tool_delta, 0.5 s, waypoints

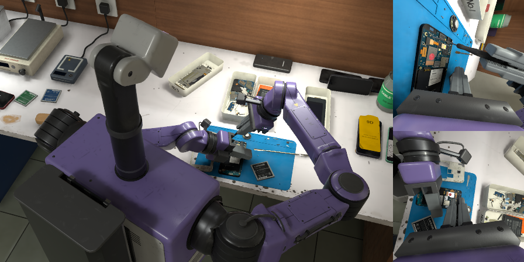R 138 1078 960, -46 86 19, -8 -26 96, 7. L 153 1132 907, 88 47 7, 47 -88 -5, 0. Base. Camera 1165, 0 75 66, 100 0 0

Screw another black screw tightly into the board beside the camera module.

R529518507537472412493 L500500500500500500501 B500500500
